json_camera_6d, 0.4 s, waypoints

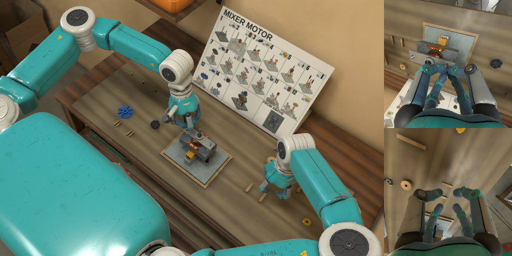R 230 164 999, -5 54 84, -89 36 -29, 32, tips 0 -22 124, 22 0 123, 0 23 123, -23 0 123. L -11 -10 1054, 13 68 72, -95 29 -10, 4, tips 0 9 119, 11 0 121, 0 -9 122, -9 0 124. Base. Camera 1034, 6 -54 -84
{"right": {"position": [0.230, 0.164, 0.999], "rotation": [0.461, 0.758, -0.462, -0.886, 0.363, -0.289], "gripper": 0.032, "thumb": [0.000, -0.022, 0.124], "index": [0.022, 0.000, 0.123], "middle": [0.000, 0.023, 0.123], "ring": [-0.023, 0.000, 0.123]}, "left": {"position": [-0.011, -0.010, 1.054], "rotation": [0.282, 0.671, -0.686, -0.950, 0.293, -0.104], "gripper": 0.004, "thumb": [0.000, 0.009, 0.119], "index": [0.011, 0.000, 0.121], "middle": [0.000, -0.009, 0.122], "ring": [-0.009, 0.000, 0.124]}, "base": [0.000, 0.000, 0.000]}

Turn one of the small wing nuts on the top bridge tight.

{"right": {"position": [0.230, 0.163, 0.998], "rotation": [0.461, 0.758, -0.462, -0.886, 0.363, -0.289], "gripper": 0.032, "thumb": [0.000, -0.023, 0.124], "index": [0.022, 0.000, 0.123], "middle": [0.000, 0.023, 0.123], "ring": [-0.023, 0.000, 0.123]}, "left": {"position": [-0.010, -0.018, 1.038], "rotation": [0.285, 0.672, -0.683, -0.947, 0.310, -0.090], "gripper": 0.010, "thumb": [0.000, 0.012, 0.119], "index": [0.014, 0.000, 0.121], "middle": [0.000, -0.013, 0.121], "ring": [-0.012, 0.000, 0.123]}, "base": [0.000, 0.000, 0.001]}
